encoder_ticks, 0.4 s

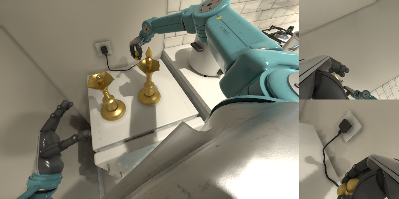R joints 100 48 -124 57 111 -30 -1, 637 -435 123, 0 -1 -100, 100 8 0, 20, tips 15 28 124, 24 62 125, 7 63 126. L joints -5 21 -30 130 86 -13 35, 347 -6 278, 0 -94 35, -100 0 0, 96, tips 15 12 123, 21 -106 124, 4 -106 125. Torso joints 364. Base. Head -43 53. Camera 104 -50 562, 44 -40 -80, -68 -74 0
3184,2591,640,2693,3308,1704,2035,20,15,28,124,24,62,125,7,63,126,1992,2284,1712,3528,3024,1898,2441,96,15,12,123,21,-106,124,4,-106,125,364,0,0,2048,1564,2654

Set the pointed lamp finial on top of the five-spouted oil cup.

3274,2572,667,2858,3102,1624,2292,5,16,43,120,23,56,123,6,55,123,1986,2276,1719,3530,3021,1888,2439,96,15,12,123,21,-106,124,4,-106,125,364,0,0,2048,1565,2653
